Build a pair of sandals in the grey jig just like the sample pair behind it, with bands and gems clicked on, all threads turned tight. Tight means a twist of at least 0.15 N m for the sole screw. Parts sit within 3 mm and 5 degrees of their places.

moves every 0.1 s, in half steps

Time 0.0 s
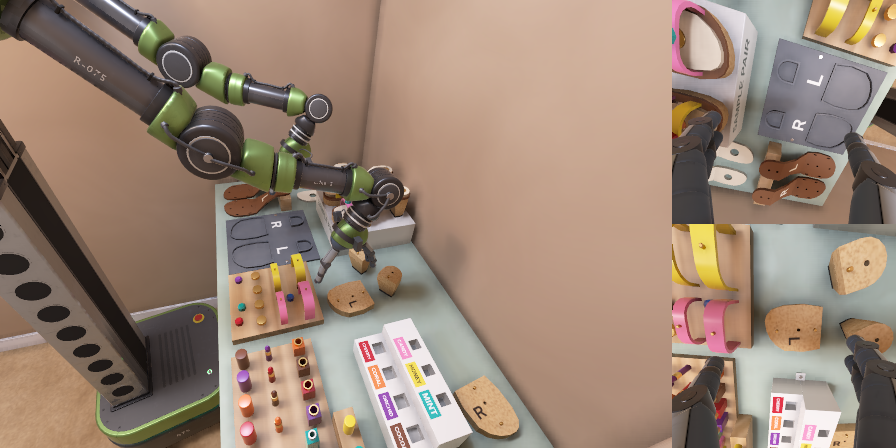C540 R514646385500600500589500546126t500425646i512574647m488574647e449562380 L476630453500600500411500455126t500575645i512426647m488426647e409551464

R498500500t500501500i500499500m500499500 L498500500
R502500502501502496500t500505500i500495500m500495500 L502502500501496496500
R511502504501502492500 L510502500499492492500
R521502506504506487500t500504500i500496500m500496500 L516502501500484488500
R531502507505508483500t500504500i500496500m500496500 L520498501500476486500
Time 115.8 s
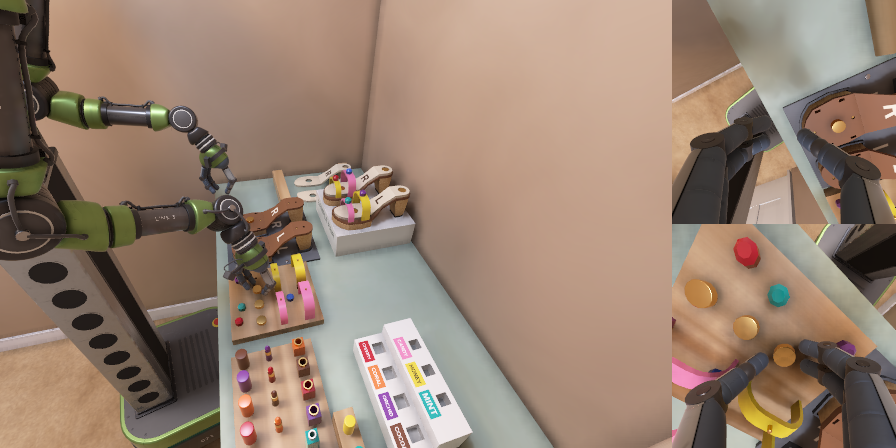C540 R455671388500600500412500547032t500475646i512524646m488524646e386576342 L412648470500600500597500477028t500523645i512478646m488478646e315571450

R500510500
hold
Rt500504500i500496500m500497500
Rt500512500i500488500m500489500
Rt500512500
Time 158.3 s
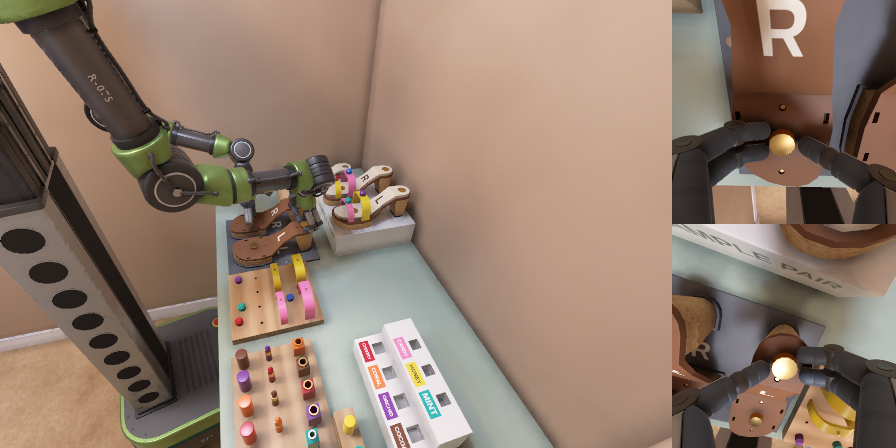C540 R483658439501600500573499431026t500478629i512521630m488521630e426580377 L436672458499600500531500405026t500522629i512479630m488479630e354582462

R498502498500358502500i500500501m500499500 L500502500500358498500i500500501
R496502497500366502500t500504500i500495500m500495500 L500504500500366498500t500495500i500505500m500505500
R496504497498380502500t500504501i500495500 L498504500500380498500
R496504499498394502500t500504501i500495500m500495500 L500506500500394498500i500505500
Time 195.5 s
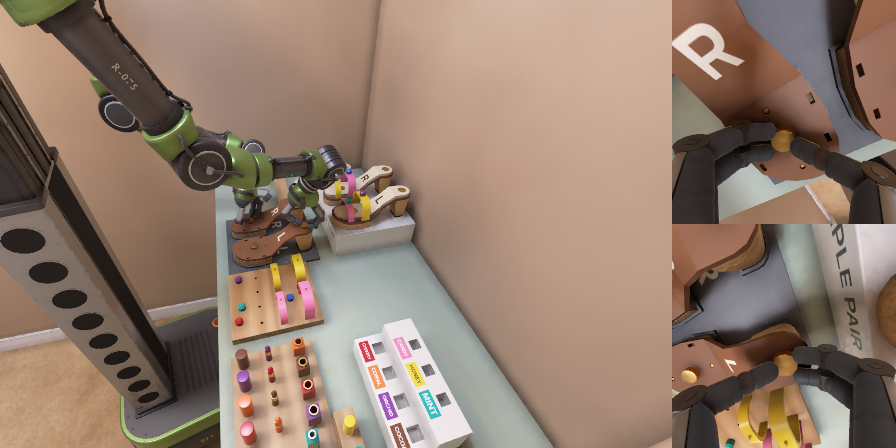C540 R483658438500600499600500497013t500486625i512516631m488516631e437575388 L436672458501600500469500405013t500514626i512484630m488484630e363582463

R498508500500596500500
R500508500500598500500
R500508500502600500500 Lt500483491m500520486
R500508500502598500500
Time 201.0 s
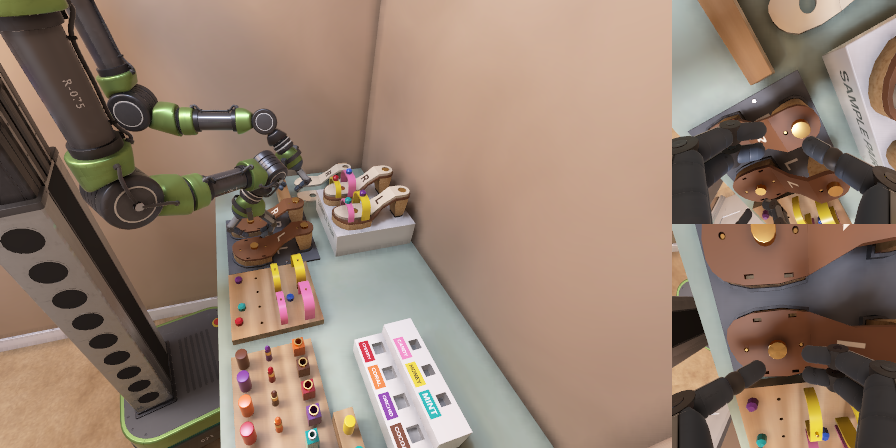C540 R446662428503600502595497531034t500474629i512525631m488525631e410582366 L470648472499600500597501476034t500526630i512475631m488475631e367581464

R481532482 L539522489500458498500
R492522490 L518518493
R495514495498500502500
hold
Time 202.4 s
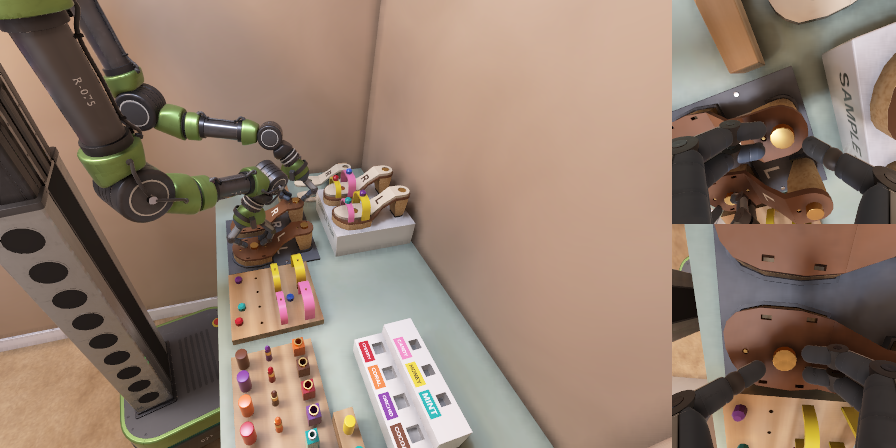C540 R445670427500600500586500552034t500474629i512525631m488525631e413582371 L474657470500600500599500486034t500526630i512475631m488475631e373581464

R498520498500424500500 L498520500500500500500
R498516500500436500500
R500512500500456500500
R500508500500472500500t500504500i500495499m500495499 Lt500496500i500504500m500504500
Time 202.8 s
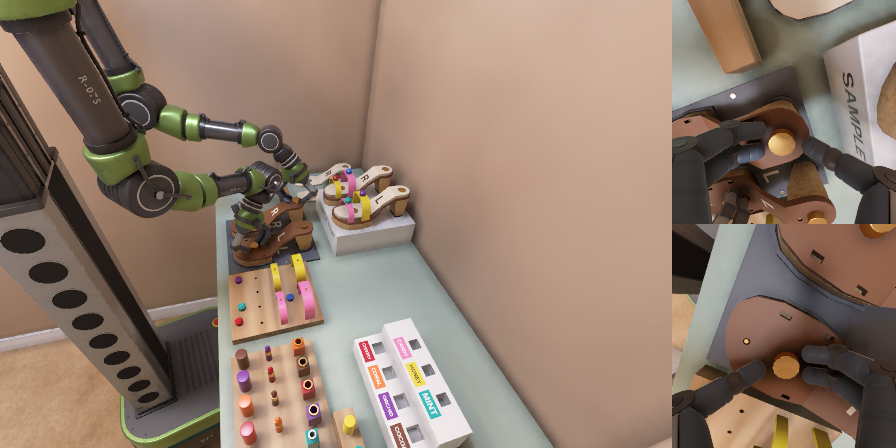C540 R445672427500600500561500580034t500474629i512525631m488525631e414581374 L474659470501600500599499485033t500526629i512475631m488475631e373581464

Rt500511500i500489499m500489499 Lt500489501i500511500m500512500
R500504500500494500500t500504499i500497499m500497499 Lt500497499i500503499m500503499
Rt500504498i500497499m500497499 Lt500491496i500507497m500507497
Rt500504498i500496499m500496499 Lt500487492i500511495m500510495
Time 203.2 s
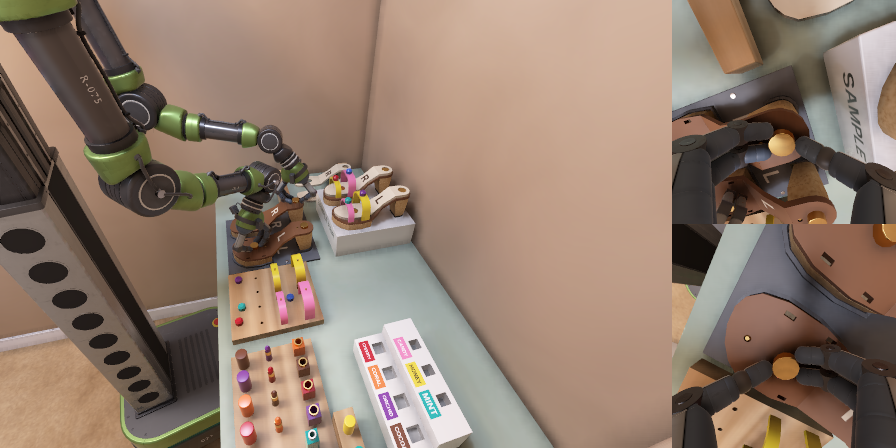C540 R445673427500600500555500583021t500481628i512519630m488519630e414581374 L474659470500600500599500486020t500519628i512482630m488482630e373581464

Ri500495499 Lt500486492i500511495m500511495
Rt500505499m500496499 Lt500489494i500510496m500510496
Rt500505498i500496499 Lt500489494
R498502500t500506498m500496499
Rt500506497i500495498
Rt500507497i500494497m500495498
hold
Rt500508496i500493497m500494497
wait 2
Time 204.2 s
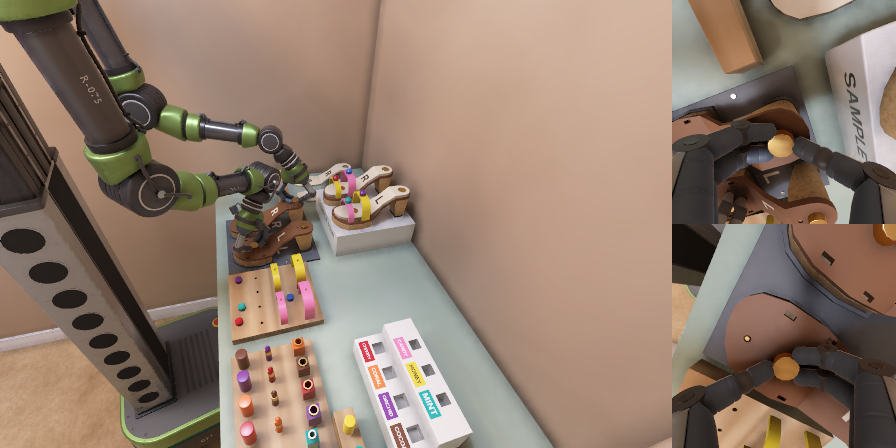C540 R445673427500600500555500583015t500483628i512516630m488515630e414581374 L474659470500600500599500486015t500516627i512484629m488484629e373581464

R498502500500534500500t500509495i500492497m500493497 L498502500500536500500
R498502502500570500500 L498502498500570500500
R498502502500604500500 L498502500500604500500
R498502502500624500500t500511494i500491496 L498502498500624500500
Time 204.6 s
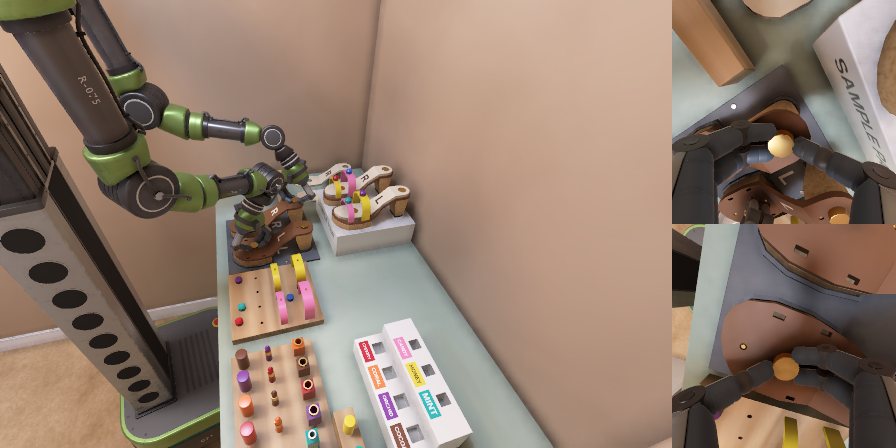C540 R445673427500600501577499564015t500483628i512516630m488515630e414582373 L473659470499600501591501458014t500516627i512484629m488484629e376580465

R498502502500636500500m500492497 L498502498500636500500
R500502502500642500500 L498502498498642500500
R500502502500644502500 L498502498498644500500
R500502502502644502500t500512493i500490495m500491495 L498502500498646500500
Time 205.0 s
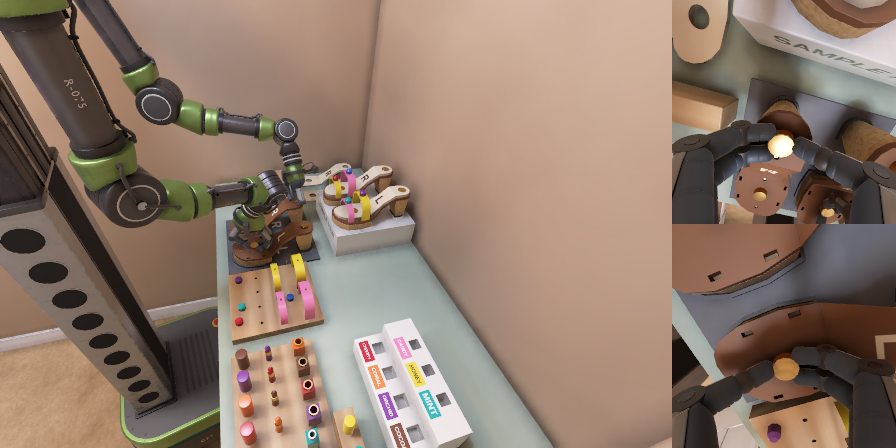C540 R445673427501600500600499493015t500483628i512516630m488515630e410582367 L473659469500600502537502407014t500516627i512484629m488484629e386577469

R500502502502644502500 L496502499498646500500
R502502502502644500500 L496500499498644502500
R502502502500644500500 L496500499500644502500
R502502502500644500500 L498500502500644502500
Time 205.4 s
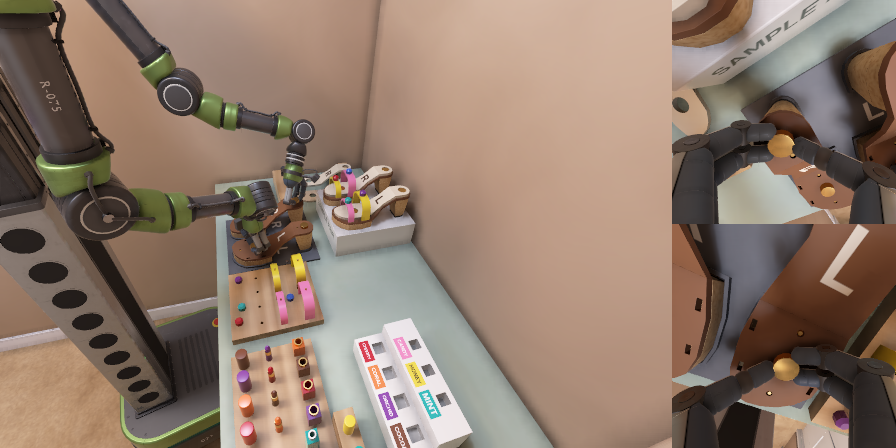C540 R445673427500600499565499424014t500484627i512515630m488515630e402581358 L473659469501600501459502409014t500516627i512484629m488484629e401570471

R502500500502638500500 L498500500500638502500
R502500500502626498500 L498500500499626504500
R502500500502614498500t500511494i500491496m500492496 L498500500499614504500t500491496i500509496m500508496
R502498502502582498500t500505498i500496499m500496499 L498498500500584502500t500496499i500504499m500504499
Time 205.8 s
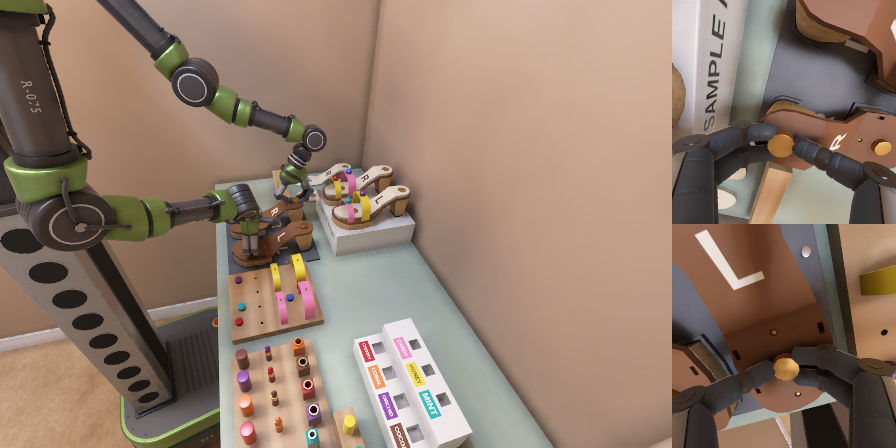C540 R445673427500600499498499400014t500484627i512516630m488515630e396580350 L473659470501600500409501459015t500516627i512484629m488484629e412564469

Rt500499500i500501500m500501500 L498496500t500501500i500499500m500499500
R500496502502494498500t500498500i500502500m500501500 L498496500500494500500t500502500i500498500m500498500
R498498502500448500500t500497499i500502499m500502499 L500498498500446500500t500503499i500497499m500497499
R498500502500412500500t500497499i500503499m500503499 L500500498500412500500
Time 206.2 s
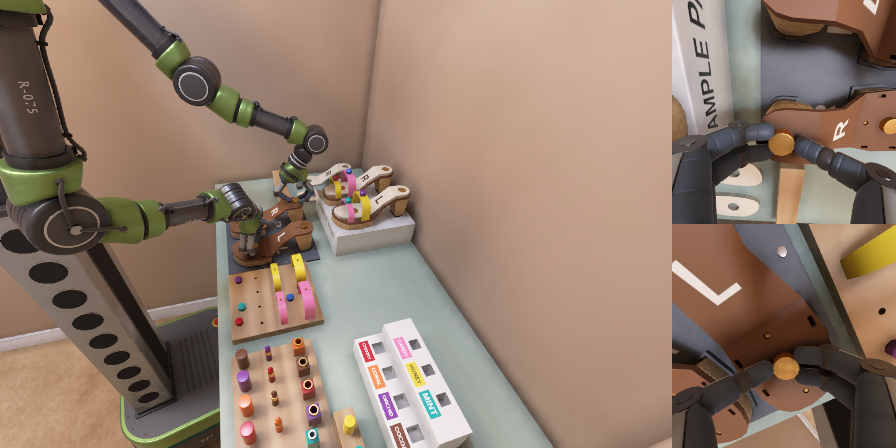C540 R446672427500600499488499401019t500481628i512518630m488517630e396580348 L473658470500600500405500468020t500519627i512482630m488482630e413563468

R496500501500386500500 L500502498500386500500i500498500
R496502501502370500500t500499500 L498502500500372500500m500499500
R496500501502362500500t500499501i500502500m500502500 L500500498498362498500t500502501i500498501m500498501
R496500499502358502500t500499502i500502501m500502501 L498500498498358498500t500502502
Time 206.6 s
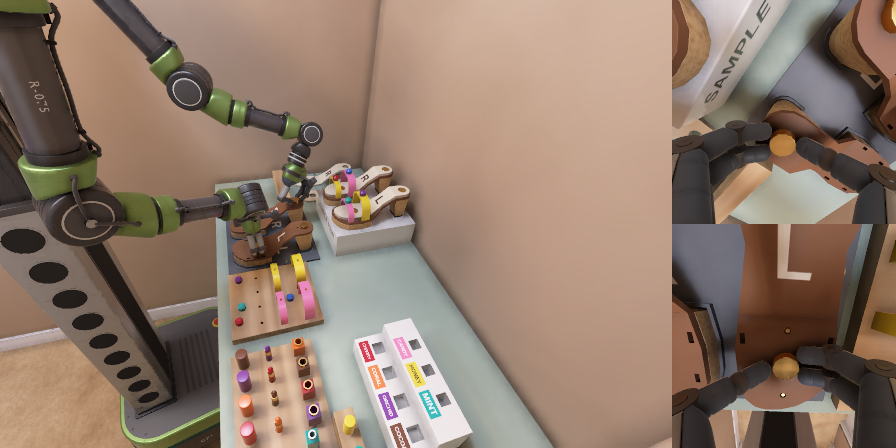C540 R445672427501600500552499414024t500479627i512520630m488520630e399581355 L473658470500600501445501417023t500520627i512480630m488480629e405569471

R496500499500356502500t500498502 L498500498498356500500t500502502m500498501
R498500498500356502500 L498502500498356500500t500502502i500499501
R498502498498356502500 L500502500498356500500
R498502498498356502500t500505500i500495500m500495500 L498502500498356498500t500496501i500504501m500504501
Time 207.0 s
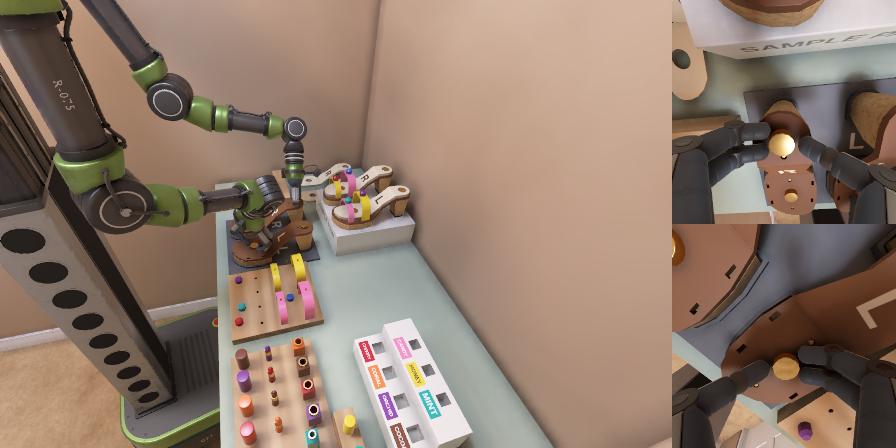C540 R445672427501600501597499477027t500477629i512522631m488521631e408582364 L473658470499600501521501402027t500522629i512479631m488478630e390576469

R498502498498356502500t500505500 L498502500498356498500i500505500
R498502498498358500500t500505500i500495500m500495500 L498504500500358498500t500495500i500505500m500505500
R498504498498366500500t500499500i500495500m500495500 L500506500500366498500t500495500i500505500m500505500
R500504498498376500500t500503498i500498499m500498499 L500506500500376498500t500497499i500502499m500502499
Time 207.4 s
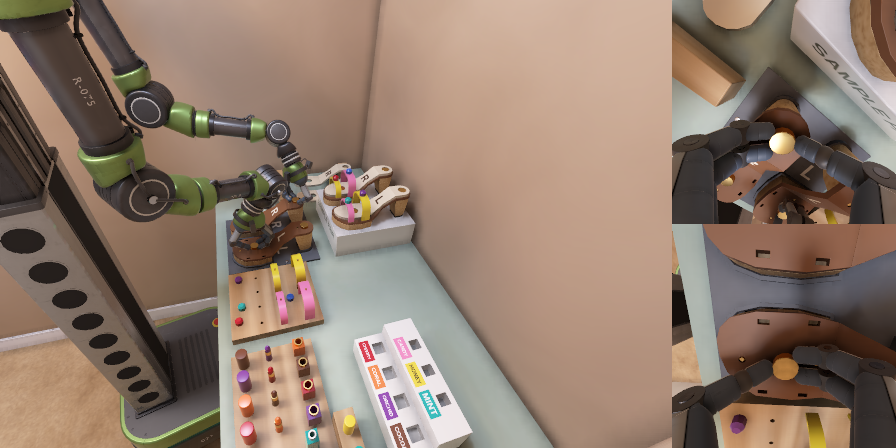C540 R445672427501600501585499553018t500481629i512516631m488517631e413582372 L473658470499600500584501446017t500518629i512483631m488483631e377580466

R500504498498426502500t500509495i500495497m500494497 L500506500501426496500t500492495i500506496m500505497
R498504500498496502500t500514492i500492495m500491495 L498506500501498496500t500487491i500510493m500509494
R498504500500562500500t500514492i500491495m500491495 L498506498502564498500i500511494m500509495
R498502502500608500500t500510495i500493497m500493497 L498504498502608500500t500487493i500512495m500510496
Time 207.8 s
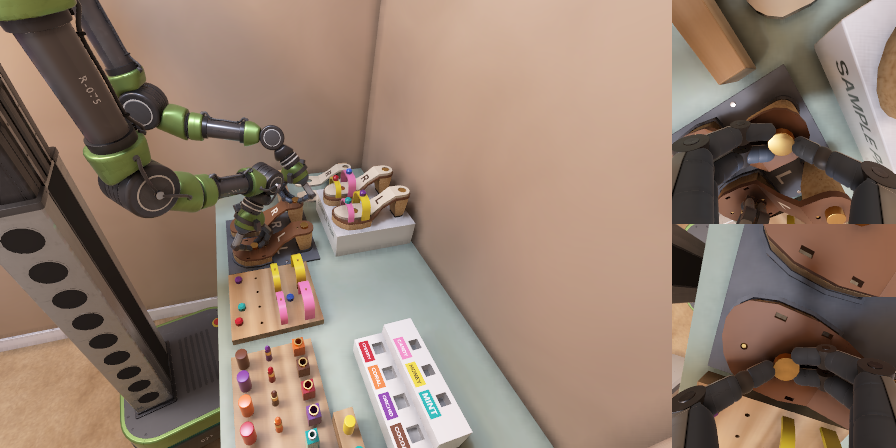C540 R445673427500600500573500568014t500484628i512515629m488515630e414582373 L473659470500600500593500462014t500515627i512484629m488485629e375580465

R500502502500630500500 L498504498500628500500
R500502502500640502500t500511494i500492496m500491496 L498502498498640500500
R500502502502644502500t500512493i500491496m500490495 L498502498498644500500m500509496
R500502502502644500500t500513493 L498502500498646500500
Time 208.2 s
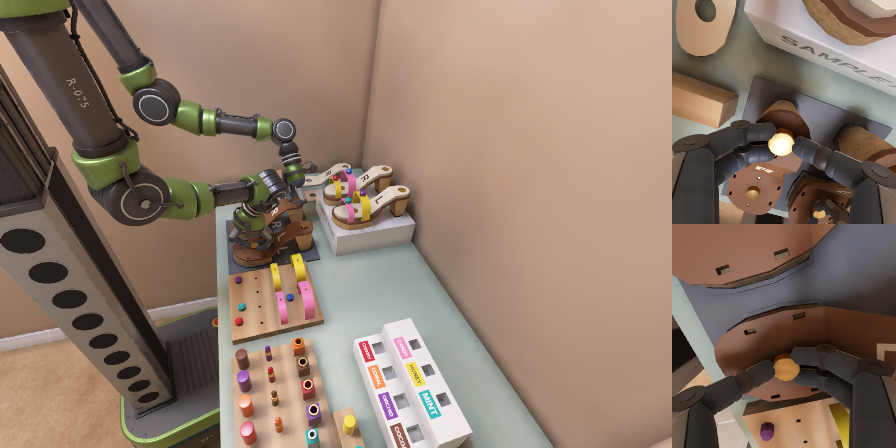C540 R445673427501600500600499502014t500484628i512515629m488515630e411582368 L473659469500600501544501410014t500516628i512484630m488485629e385578468

R500502502502644500500 L498502500498646502500
R500502502502644500500i500491496 L496502499500644502500
R502502502502644500500 L496502499500644502500
R502502502502644500500 L496502499499644504500
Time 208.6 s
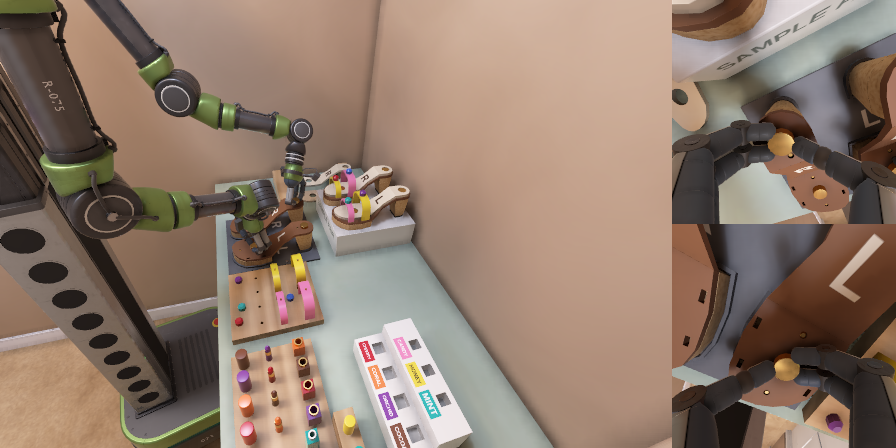C540 R445673427501600499571499430014t500484628i512515629m488515630e403582359 L473659469502600501467501406014t500515628i512484630m488485629e399572471

R502502500502642500500 L496502501501642504500
R502502500502632500500 L496502501501634504500
R500502498502622498500 L496502501502622502500
R500500500502596498500t500507497i500494498m500494498 L496502499502600502500t500493497i500507497m500505498
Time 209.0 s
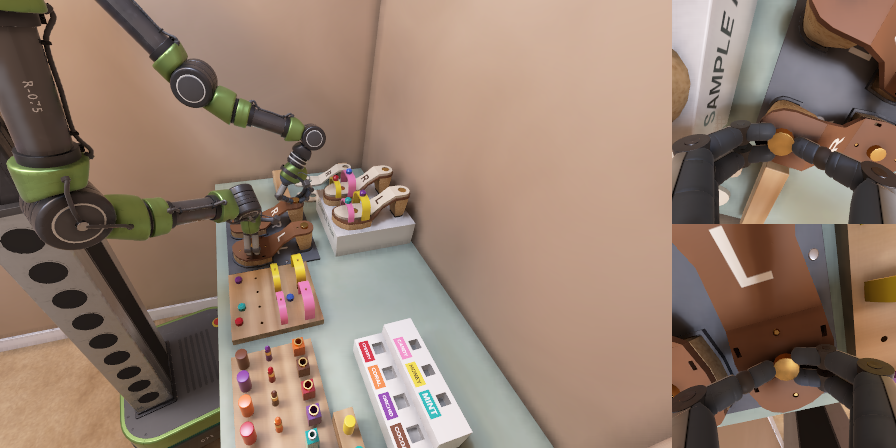C540 R445673427500600499504499400014t500484628i512515630m488515630e396580351 L473659470502600500412501453014t500515628i512484630m488485629e411564469

R500498502504562499500t500501500i500499500m500499500 L498498500502564502500t500499500i500501500m500501500
R500496502502516498500t500499500i500501500m500501500 L498498500502518502500t500501500i500499500m500499500
R498498502500466500500t500498499i500502499m500502499 L498498500502466502500t500503500i500498500m500498500
R498498502500426500500t500497499i500503499m500503499 L498500500502428500500t500503499i500497499m500497499
